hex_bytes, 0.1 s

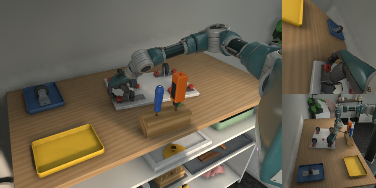R -84 520 787, 4 98 21, -99 1 15, 23, tips 16 29 124, 24 66 125, 7 67 125, -9 40 60, -21 40 54. Base. Camera 557, 1 54 84, 100 -3 0

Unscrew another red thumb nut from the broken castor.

8028037FC7E27FC7D7C1080080080080B81180280D810803800800800800800800800800800
